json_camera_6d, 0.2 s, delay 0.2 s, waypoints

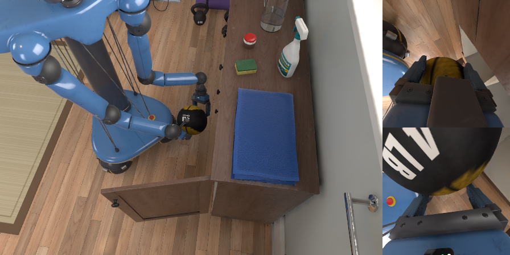R -50 29 1644, 27 4 96, 80 55 -24, 94. L 65 -99 1702, 5 85 52, 74 32 -60, 94. Camera 1836, -3 -47 -88
{"right": {"position": [-0.050, 0.029, 1.644], "rotation": [0.542, -0.832, -0.118, 0.797, 0.553, -0.242], "gripper": 0.094}, "left": {"position": [0.065, -0.099, 1.702], "rotation": [0.676, -0.407, 0.614, 0.736, 0.322, -0.596], "gripper": 0.094}}

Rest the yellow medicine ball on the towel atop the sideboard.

{"right": {"position": [-0.043, -0.002, 1.608], "rotation": [0.520, -0.840, -0.155, 0.804, 0.542, -0.242], "gripper": 0.094}, "left": {"position": [0.055, -0.111, 1.663], "rotation": [0.657, -0.373, 0.655, 0.754, 0.300, -0.585], "gripper": 0.094}}
